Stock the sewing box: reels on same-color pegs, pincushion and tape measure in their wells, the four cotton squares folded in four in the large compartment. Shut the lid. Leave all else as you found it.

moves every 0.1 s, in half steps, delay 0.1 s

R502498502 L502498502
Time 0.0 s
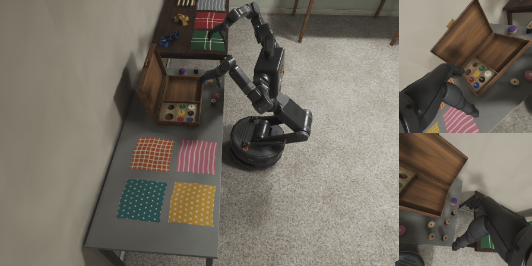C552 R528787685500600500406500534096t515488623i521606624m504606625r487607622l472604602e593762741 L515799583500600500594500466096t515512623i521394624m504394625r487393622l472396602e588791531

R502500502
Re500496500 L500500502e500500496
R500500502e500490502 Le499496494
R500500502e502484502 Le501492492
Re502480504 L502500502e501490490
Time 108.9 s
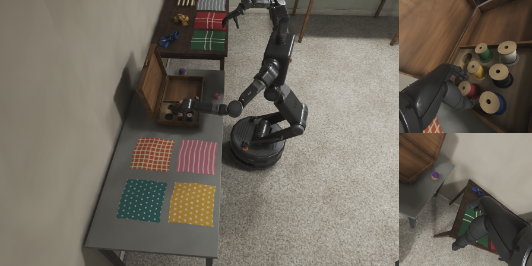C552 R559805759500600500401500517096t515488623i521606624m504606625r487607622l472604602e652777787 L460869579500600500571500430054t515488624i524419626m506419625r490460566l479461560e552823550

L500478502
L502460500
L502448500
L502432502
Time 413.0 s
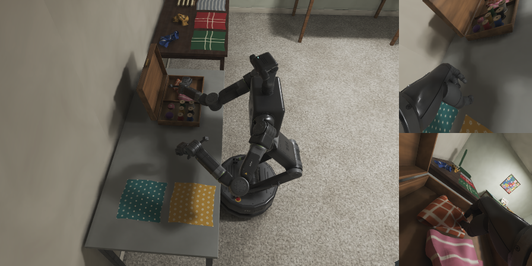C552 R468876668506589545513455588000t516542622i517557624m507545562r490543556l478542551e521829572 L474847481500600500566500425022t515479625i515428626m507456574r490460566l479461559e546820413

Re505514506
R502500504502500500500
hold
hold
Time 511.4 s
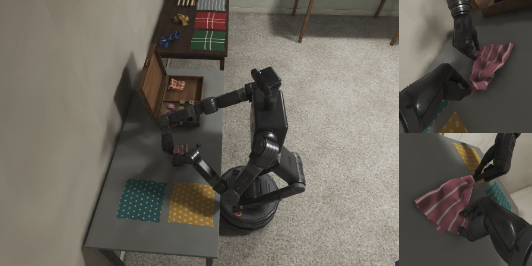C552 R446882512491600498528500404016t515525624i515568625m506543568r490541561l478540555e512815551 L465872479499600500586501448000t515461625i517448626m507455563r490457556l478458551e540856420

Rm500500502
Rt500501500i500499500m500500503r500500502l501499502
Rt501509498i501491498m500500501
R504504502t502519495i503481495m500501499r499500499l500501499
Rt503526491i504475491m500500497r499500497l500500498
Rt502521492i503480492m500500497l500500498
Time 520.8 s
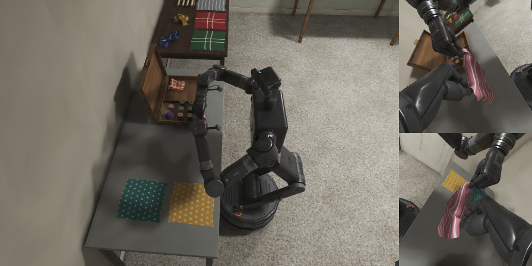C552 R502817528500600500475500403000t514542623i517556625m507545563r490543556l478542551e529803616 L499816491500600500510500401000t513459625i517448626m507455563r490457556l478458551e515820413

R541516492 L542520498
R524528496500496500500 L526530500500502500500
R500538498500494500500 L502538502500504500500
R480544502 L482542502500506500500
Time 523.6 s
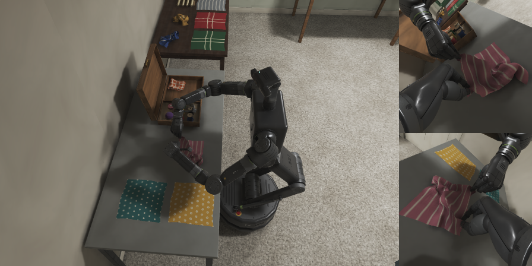C552 R461867530501600500486500401000t514542623i517556625m507545563r490543556l478542551e523824599 L458867494500600500500500400000t513459625i517449626m507455563r490457556l478458551e516835427

R464534503 L464534503
R464532501 L464532501
R464532501 L464532501
R460528502 L460528502
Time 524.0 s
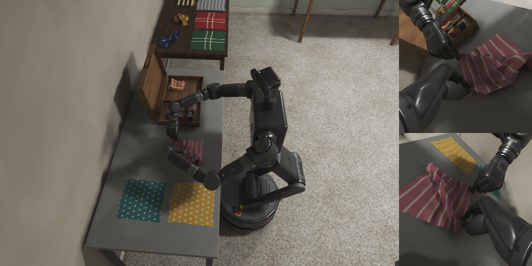C552 R454873530501600500486500401000t514542623i517556625m507545563r490543556l478542551e520825591 L451873494500600500500500400000t513459625i517449626m507455563r490457556l478458551e513834433

R460526504 L460528504
R464520503 L464520503
R470514503 L470514503
R478508502 L478506502
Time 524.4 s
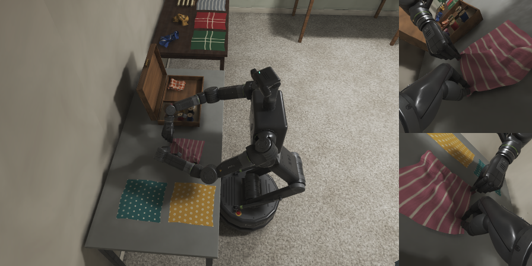C552 R446879531501600500486500401000t514542623i517556625m507545563r490543556l478542551e517824582 L443879495501600500500500400000t513459625i517449626m507455563r490457556l478458551e510830441

R488504501 L488504501
R496500500 L496500500
hold
hold
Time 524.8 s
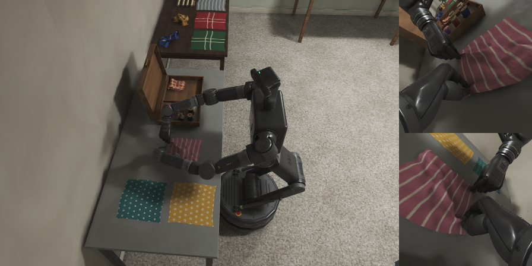C552 R443880531501600500486500401000t514542623i517556625m507545563r490543556l478542551e515823579 L440880495500600500500500400000t513459625i517449626m507455563r490457556l478458551e509829444

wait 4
L502498498
hold
hold
hold
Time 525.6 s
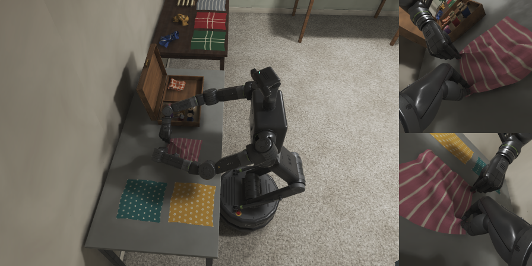C552 R443880531500600500486500401000t514542623i517556625m507545563r490543556l478542551e515823579 L440880495500600500500500400000t513459625i517449626m507455563r490457556l478458551e509829444

R502500500 L502498500
R502504500 L502502500
R504506500 L502504500
R504504502 L504504500
R502502502 L504502500
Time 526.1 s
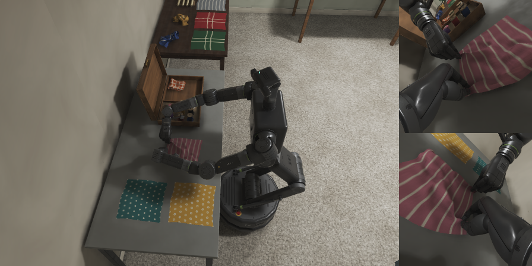C552 R443881531500600500486500401000t514542623i517556625m507545563r490543556l478542551e516823578 L440881495500600500500500400000t513459625i517449626m507455563r490457556l478458551e509829444

R502504502
L502502500
hold
hold
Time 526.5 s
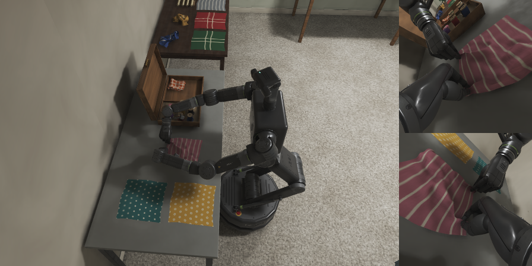C552 R443881531500600500486500401000t514542623i517556625m507545563r490543556l478542551e515823578 L440881495500600500500500400000t513459625i517449626m507455563r490457556l478458551e509829444

Rt504522489 Lt505470486
R502502504t503512494i503483492m500500502r500499502l500499501 L502500498t504481491i503518491m500501503r500501502l500501501
R503502508t501493500i500502499m500500504r500499504l500499503 L502500496t503503498i500496499m500502507r500501504l501502506
R503502510t500480502i498516501m500497509r500497507l501497506 L501500494t502519500i498480500m500501507r500503507l501502505
R503502510t499478502i496519501m500498508r500498508l501498507 Lt503521500i498478499m500500506r500502507
R505498506i497519501m500499504r500499505 L504498496i498479500m500500502r500501505l500500502
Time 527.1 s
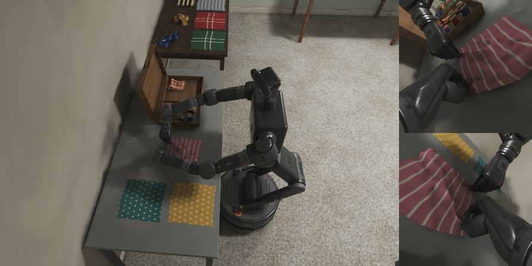C552 R443882533500600500486500401013t515526624i516566625m507542571r490540563l479539557e516823579 L440882494500600500500500400013t515473624i516434625m507456570r490460563l479461556e509829444

R504500504t500494500i498514499m500500502r500500502 L504498496t500507500i499486499m500500502r500500502l500500502
R504500504i498509499m499501502r500500501 L501498494i500497500m500500503r500500502
R503500506i499506500 Li500501500l500500502
R503500506t500503500i500503500 L502498496t500493500
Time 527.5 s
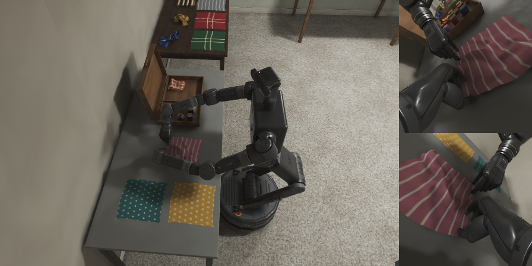C552 R443882533500600500486500401026t515521624i513580624m506543574r490540566l479539559e516824580 L440882493500600500500500400025t515480624i515423625m507457574r490460566l478461558e509829443

R503500508t501508499i502492500m500500499r500500499 L501498494t501488499i501507500m500500498r500499498l501500500
R503500508t500498501i501497501m501500500r500500501 L501500494t501482496i502513498m500500497r500500497l501500497
R503502506i501495501 L502500496t501485496i502513498m500500497r500500497
R505502506t500502500i501496500 L502500496t500493498i500506499m500500497r500500497
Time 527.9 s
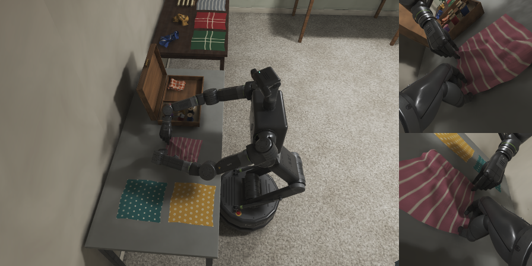C552 R443882534500600500486500401021t515524624i515576625m506543574r490540566l479539559e516823580 L440882492500600500500500400006t516466622i516433624m507456571r490460564l479461557e509829443

R505502508t501512498i502488498m500500498r500500497l500501498 L502498496t499515503i498492502m500500503r500500502l500500502
R503502510t501515496i502486497m500500497l501500497 L502498496t499518503i498490502m500501503r500500502l500500504
R503500508t501509498i501492499m500500497r500500497l501500497 L502500496t499515502i498490502l500500503
Rt500501500i500499500m500500497r500500497l501501498 Li499492501m500500501r500500502
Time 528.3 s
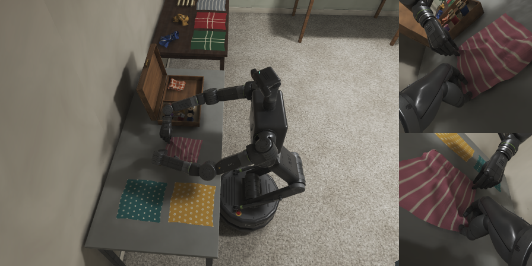C552 R443882536500600500486501401004t516535622i517565623m507543571r490540564l479539557e516824581 L440882491500600500500500400017t515476624i515430625m507457573r490460565l479461559e509829442

Rt499485503i498508502m499500503r500500502l500500502 Lt500504501
R502498502t499484503i498511502r500501503l500499502 Li500494501
Ri498512502m500500502l500499503
Rt500492501i499509501m500500501r500500502 Lt500499500
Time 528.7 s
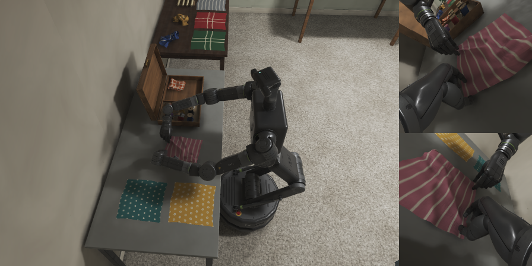C552 R443882536500600500486500401018t515524624i515571625m506543573r490540565l479539558e516824581 L440882491500600500500500400024t515480624i515425625m507457574r490460566l479461559e509829442

Rt500494500 Lt500499500
R502498500i499504500 L504500502i500498501
R502492500 L504494502i500499500
R502480500 L504482502
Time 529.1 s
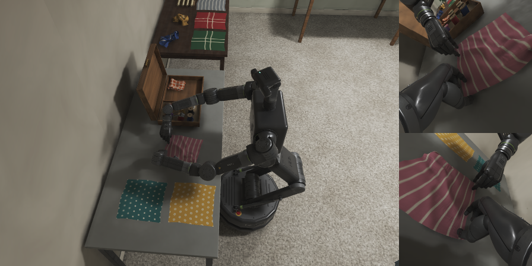C552 R443881536500600500486500401027t515518624i514577626m506543574r490540566l479539559e516824581 L440881491500600500500500400024t515479625i515424626m507457574r490460566l479461559e509829442

R504464500t500502500i500498500 L504468500i500501500
R510456499500504502500i501496500 L508458497500498500500i500502500
R518458502500512502500i501496500 L516458494500492500500i500503500
R526464504500518500500 L525464492500486500500
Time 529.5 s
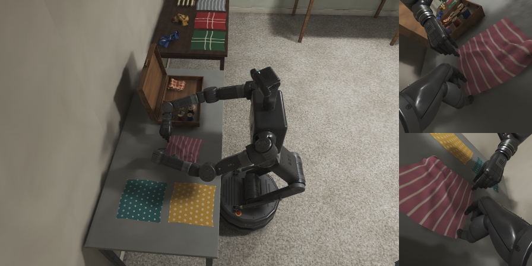C552 R444875536500600501484501401025t515519624i515575626m506543574r490540566l479539559e518823587 L440875491500600500501500400023t515479625i515425626m507457574r490460566l479461559e510829438

R533470505500522500500t500501500 L531468489500482500500
R534472503500522500500 L533472489500480500500
R534474503498522500500 L533474489500480500500
R532474503498522500500 L533474489500482500500
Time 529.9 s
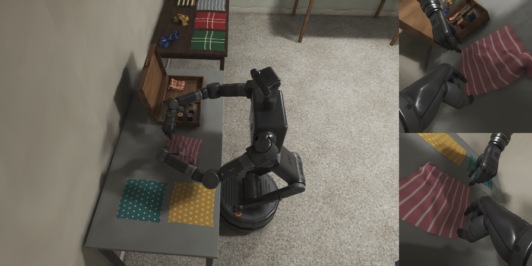C552 R450869537500600501470501405024t515520624i515574626m506543574r490540566l479539559e523824598 L446869489500600500514500401023t515479625i515427626m507457574r490460566l479461559e515833428

R533474505500522500500 L533474489500482500500
R532474503500522500500e520490538 L533474489500480500500
R534476503500522498500 L533474489500480498500
R533474505500524500500 L533474489500480498500
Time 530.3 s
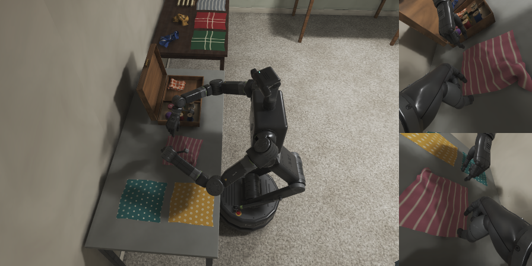C552 R457864538500600501453500412024t515520624i515574626m506543574r490540566l479539559e528823607 L454864486500600500529500404023t515479625i515427626m507457574r490460566l479461559e519836420

R533474505500524500500 L533474489500482500500
R532474503500522500500 L531474487500482500500
R532474503500522500500 L533474487500480500500
R530476503500520500500 L531476489500482500500
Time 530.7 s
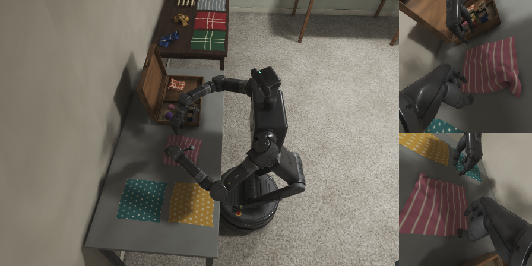C552 R463859538499600501441500419024t515520624i515574626m506543574r490540566l479539559e532822612 L459859484500600500541500409023t515479625i515427626m507457574r490460566l479461559e524837414

R528478503500518500500 L527478491500484500500
R522482504500514498500 L521482492500488498500
R514488503500510498500 L514488497500492498500
R508492501500506500500 L508494497
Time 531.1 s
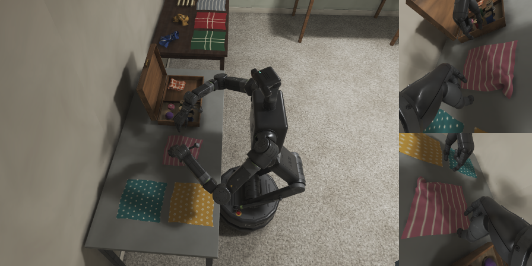C552 R468855539500600500431500428024t515520624i515574626m506543574r490540566l479539559e534821615 L464855482500600500550500414023t515479625i515427626m507457574r490460566l479461559e526837411

hold
hold
hold
hold
L506500501502500502500
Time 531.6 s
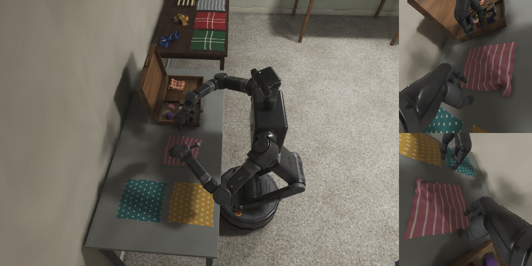C552 R469855539500600501430500428024t515520624i515574626m506543574r490540566l479539559e534821615 L465855482501600500551499414023t515479625i515427626m507457574r490460566l479461559e526837411

L510502503
L515508505506502503500
L519510508509502505500
L527514507511502507500
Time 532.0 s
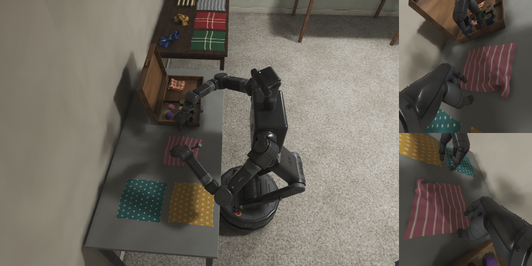C552 R469855539500600501430500428024t515520624i515574626m506543574r490540566l479539559e534821615 L467857483498600503550504413023t515479625i515427626m507457574r490460566l479461559e529839409

L531516509513504509500
L531520511515504509500
L531520511515504507500
L531518511515504507500e538516480
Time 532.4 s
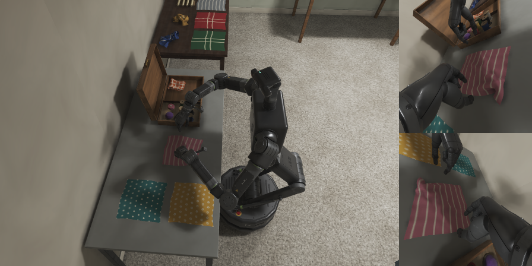C552 R469855539500600501430500428024t515520624i515574626m506543574r490540566l479539559e534821615 L473861485493599513547515413023t515479625i515427626m507457574r490460566l479461559e537844406

L531518511515504509500
L531520511513504509500
L531522509513504509500
L527524507513504507500
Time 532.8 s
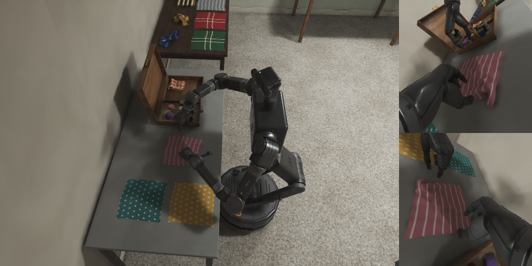C552 R469855539500600501430500428024t515520624i515574626m506543574r490540566l479539559e534821615 L479865488488597523544526414023t515479625i515427626m507457574r490460566l479461559e545847402

L525528506515504507500
L520534504515504507500
L516538500513504507500
L512536499511504505500
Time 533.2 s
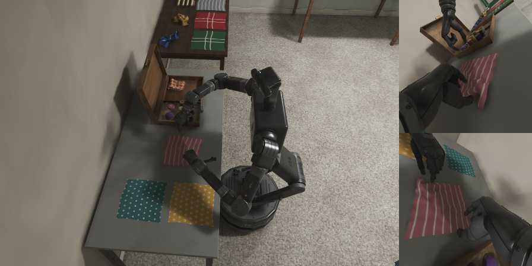C552 R469855539500600501430500428024t515520624i515574626m506543574r490540566l479539559e534821615 L482872489484593533540536416023t515479625i515427626m507457574r490460566l479461559e553850400

L510528499506504503500
L506520499504502502500
L504512500504502502500
hold
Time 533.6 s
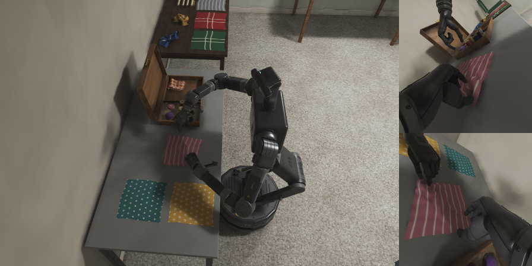C552 R469855539500600501430500428024t515520624i515574626m506543574r490540566l479539559e534821615 L484877489483591537537540417023t515479625i515427626m507457574r490460566l479461559e557851400

L502500500
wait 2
L502500500
L502504500
L502506500
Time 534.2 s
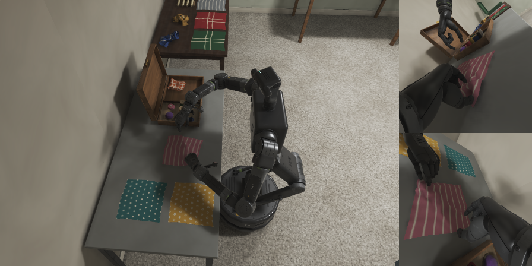C552 R469855539500600501430500428024t515520624i515574626m506543574r490540566l479539559e534821615 L484878489483591537537541417023t515479625i515427626m507457574r490460566l479461559e557851400

L502504500
L502502500
L502502502
hold
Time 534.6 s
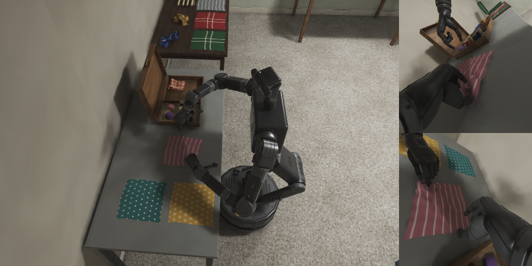C552 R469855539500600501430500428024t515520624i515574626m506543574r490540566l479539559e534821615 L484879489483591537537541417023t515479625i515427626m507457574r490460566l479461559e557852400

L502502500
L506502497t500501500
L512500495
L518500494
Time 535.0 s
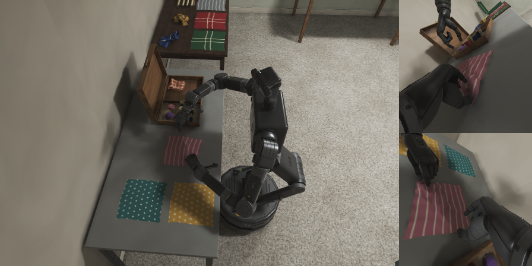C552 R469855539500600501430500428024t515520624i515574626m506543574r490540566l479539559e534821615 L485879488483591537537541417021t514478624i515427626m507457574r490460566l479461559e558851399

L519498492t501503500
L519500492
L521500492t501503500
L521500492t501503501
